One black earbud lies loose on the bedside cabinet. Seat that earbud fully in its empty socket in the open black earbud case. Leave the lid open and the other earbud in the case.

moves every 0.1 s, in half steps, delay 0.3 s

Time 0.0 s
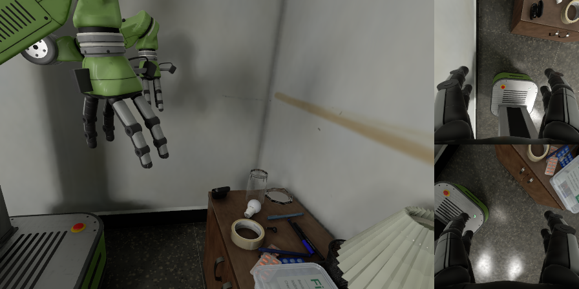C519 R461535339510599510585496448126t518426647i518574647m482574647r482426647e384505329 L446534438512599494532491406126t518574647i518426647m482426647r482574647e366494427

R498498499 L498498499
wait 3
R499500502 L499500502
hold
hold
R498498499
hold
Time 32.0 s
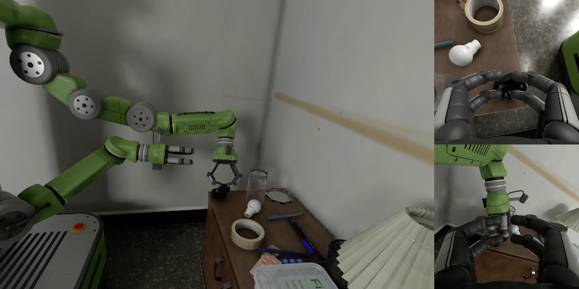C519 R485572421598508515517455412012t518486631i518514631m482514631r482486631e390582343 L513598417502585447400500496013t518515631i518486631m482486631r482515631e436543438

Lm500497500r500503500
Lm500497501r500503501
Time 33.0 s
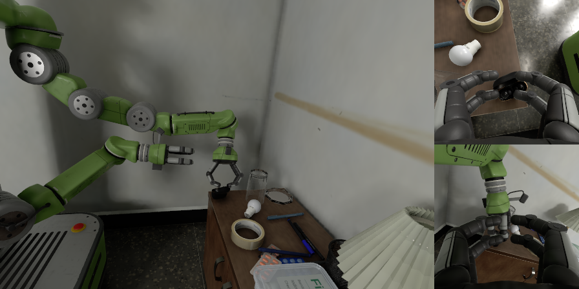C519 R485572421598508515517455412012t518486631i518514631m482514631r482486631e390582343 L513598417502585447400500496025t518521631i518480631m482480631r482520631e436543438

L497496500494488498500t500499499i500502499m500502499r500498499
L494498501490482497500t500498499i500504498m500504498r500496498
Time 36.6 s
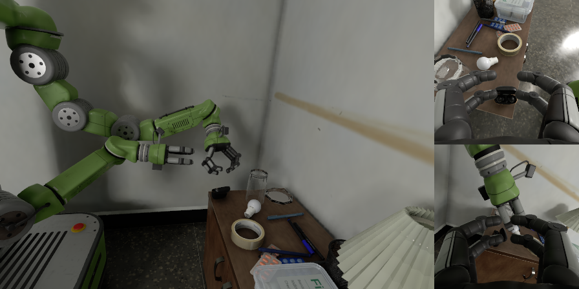C519 R485572421598508515517455412012t518486631i518514631m482514631r482486631e390582343 L513582415530570436410500457030t518523630i518477631m482477631r482523631e421557439

hold
hold
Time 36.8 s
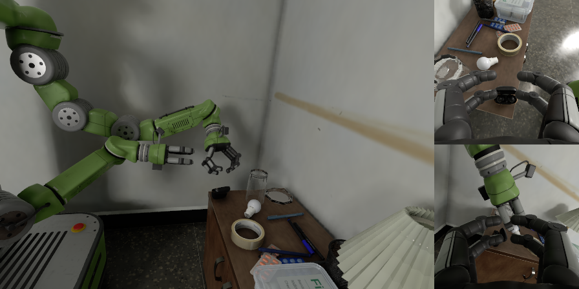C519 R485572421598508515517455412012t518486631i518514631m482514631r482486631e390582343 L513582415530570436410500457030t518523630i518477631m482477631r482523631e421557439

hold
hold
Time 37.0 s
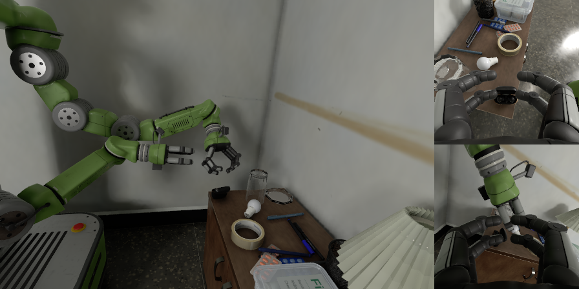C519 R485572421598508515517455412012t518486631i518514631m482514631r482486631e390582343 L513582415530570436410500457030t518523630i518477631m482477631r482523631e421557439

hold
hold
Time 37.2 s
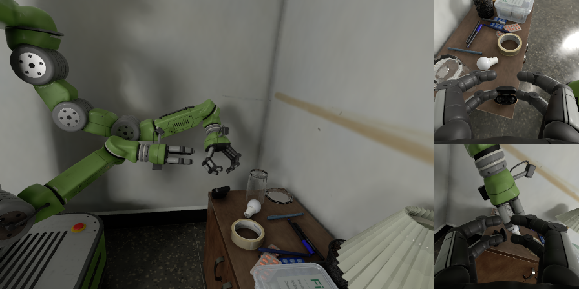C519 R485572421598508515517455412012t518486631i518514631m482514631r482486631e390582343 L513582415530570436410500457030t518523630i518477631m482477631r482523631e421557439

done
